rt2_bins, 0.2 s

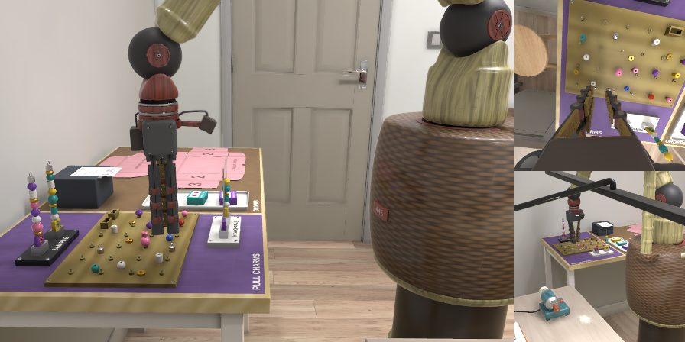R 651 64 74, -1 -1 -100, -2 -100 1, 23. Base. Camera 661 808 368, -22 -94 -27, -97 22 1

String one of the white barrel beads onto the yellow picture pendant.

0 135 136 115 129 128 136 211 128 128 128
